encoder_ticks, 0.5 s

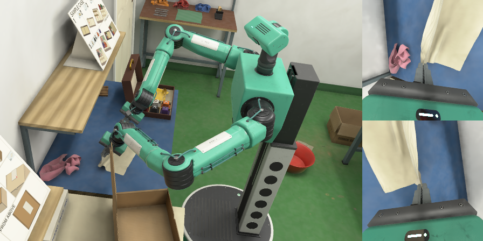R joints 100 12 -124 94 -116 55 17, 662 -17 883, 48 1 -88, 86 -20 47, 2. L joints 81 44 -97 96 63 -53 -38, 700 204 883, 45 -17 -87, -87 11 -48, 2. Torso joints 645. Base. Camera 417 1350 2007, -3 -79 -61, -99 -6 13
3183,2189,640,3114,729,2679,2237,2,2967,2549,940,3135,2761,1440,1618,2,645,0,0,2048

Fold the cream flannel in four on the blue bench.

3167,2174,615,3177,636,2705,2354,3,2926,2594,931,3216,2652,1462,1697,3,644,0,0,2048
